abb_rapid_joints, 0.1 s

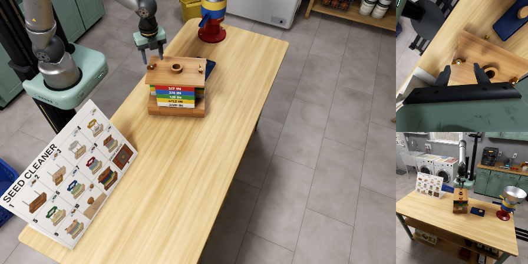R joints -18 8 2 115 0 56 62, 428 141 256, 0 0 -100, 67 74 0, 56. Torso joints 526. Base. Camera 955 -620 1052, -23 53 -82, 91 41 1
MoveAbsJ [-18.0,8.3,2.1,115.4,-0.3,56.3,62.2], vmax, fine, tool0;
g_MoveTo 55.8;
Set_torso [526.2];
Set_base [0.0,0.0,0.0];

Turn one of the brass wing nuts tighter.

MoveAbsJ [-17.7,7.6,2.3,117.4,-0.3,54.9,59.6], vmax, fine, tool0;
